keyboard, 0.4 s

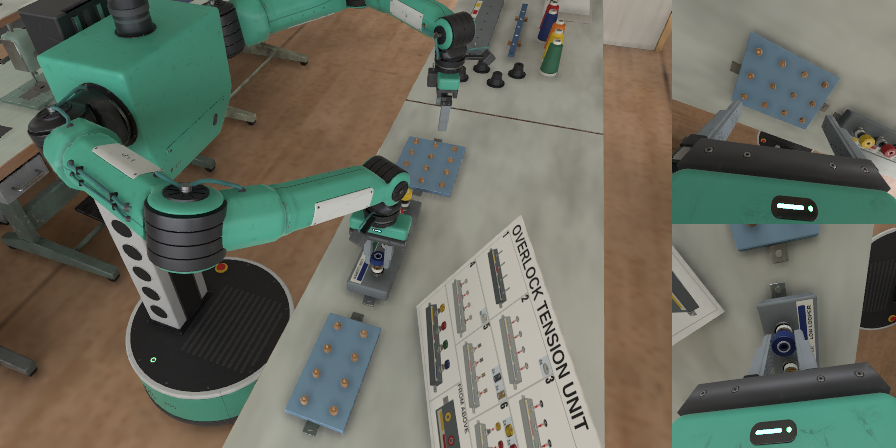R 72 770 679, 0 100 0, -94 0 34, 28. L 252 679 1084, -1 100 0, -10 0 -99, 110. Base. Camera 848, -1 70 71, 100 2 0

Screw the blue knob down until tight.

R> d1 e47 x5
